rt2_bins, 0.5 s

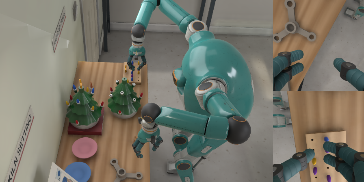R 381 -169 118, 1 9 -100, 100 -2 1, 13, tips 0 -15 145, 12 15 146, -12 15 146. L 328 452 200, 0 0 -100, -91 -42 0, 48, tips 0 33 146, 12 -32 147, -12 -32 147. Base. Camera 402 1207 1282, -2 -71 -70, -100 -2 4

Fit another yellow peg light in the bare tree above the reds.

0 115 85 95 113 130 134 229 128 127 128 128 128 128 128 128 128 128 128 128 128 128 128 159 128 128 128 128 128 128 128 128 128 128 128 128
